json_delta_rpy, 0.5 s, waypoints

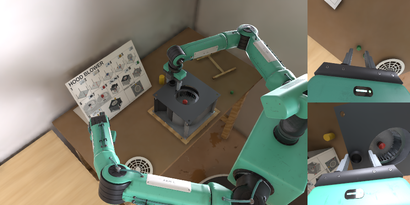R 590 -212 156, 1 0 -100, -98 20 -1, 60. L 700 221 50, 0 0 -100, -88 -47 0, 37. Base. Camera 171 607 1277, 32 -48 -81, -84 -55 0

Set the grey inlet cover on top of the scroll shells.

{"right": {"position": {"x": 0.0, "y": 3.8, "z": -8.4}, "rotation": {"roll": 0.3, "pitch": 0.6, "yaw": -0.6}, "grip": 0.45}, "left": {"position": {"x": -0.2, "y": -0.3, "z": 0.3}}, "base": {"forward": 0.1, "left": 0.0, "turn_left": 0.0}}
